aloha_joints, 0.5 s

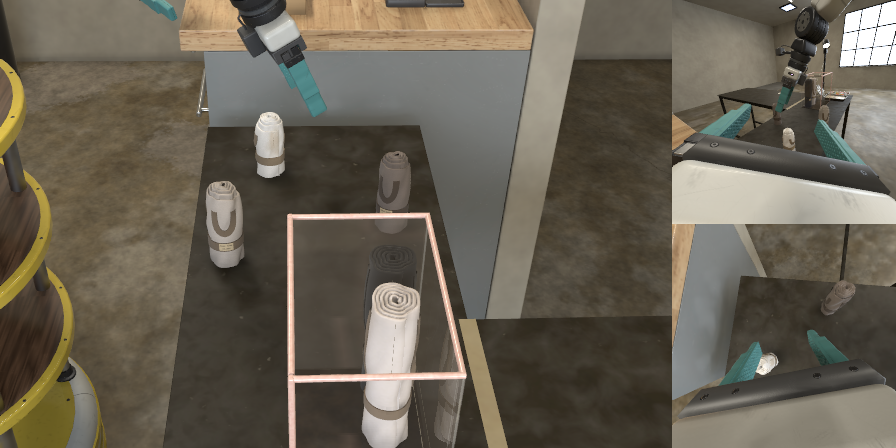R joints -38 44 -34 97 38 27 143, 713 8 172, 38 14 -92, 34 -94 -1, 80. L joints 47 38 6 123 80 78 -3, 547 220 238, 59 -81 -7, -78 -55 -29, 110. Camera 694 -1105 770, 5 80 -60, 100 -5 2
[0.827, 0.668, 0.106, 2.151, 1.390, 1.353, -0.059, 1.00, -0.656, 0.769, -0.593, 1.685, 0.671, 0.476, 2.494, 0.72]

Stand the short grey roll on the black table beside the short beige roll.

[0.828, 0.667, 0.105, 2.151, 1.389, 1.355, -0.059, 1.00, -0.427, 0.904, -0.604, 1.344, 0.644, 0.707, 2.447, 0.72]
